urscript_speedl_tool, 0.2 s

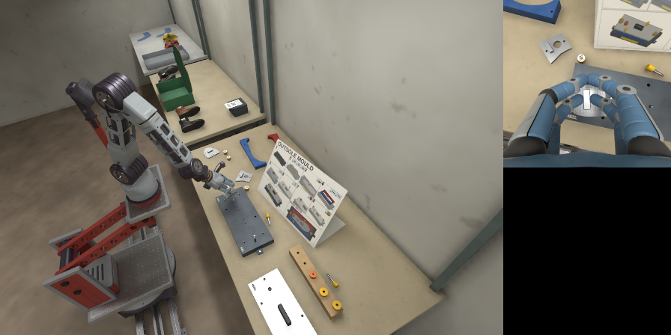R -210 912 826, 45 83 33, 61 -3 -79, 0, tips 18 -6 147, 18 7 146, -18 11 147, -18 -13 147. Base. Camera 1035, -8 69 72, 99 11 0

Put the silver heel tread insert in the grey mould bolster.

speedl(in_tool([-0.038, 0.118, 0.068, -0.37, 0.00, 0.65]), a=5)
rq_move(255)
set_thumb([0.000, -0.007, -0.001])
set_index([0.000, 0.000, 0.000])
set_middle([0.000, 0.000, 0.000])
set_ring([0.000, 0.000, 0.000])
set_base([0.000, 0.000, 0.00])
